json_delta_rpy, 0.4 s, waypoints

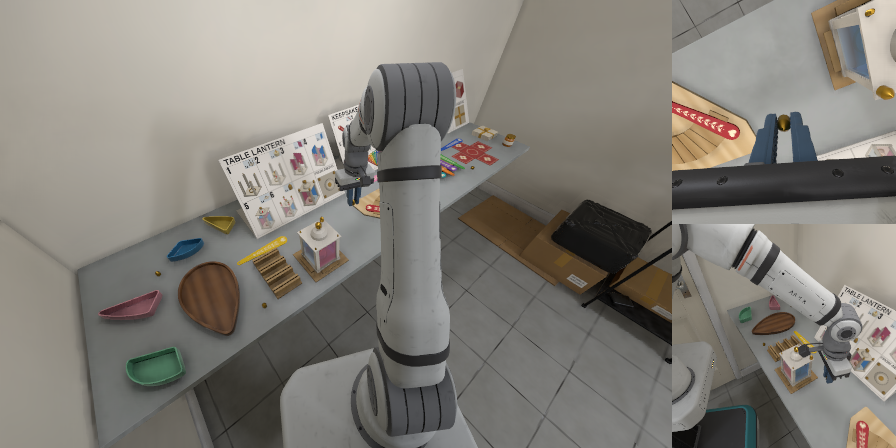R 604 -78 167, 0 0 -100, -11 99 0, 13. Base. Head -14 47. Camera 1 131 736, 66 -17 -73, -24 -97 0

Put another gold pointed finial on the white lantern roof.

{"arm": {"position": {"x": -19.9, "y": 15.7, "z": 43.1}, "rotation": {"roll": 0.1, "pitch": 0.2, "yaw": 44.0}, "grip": 0.08}}
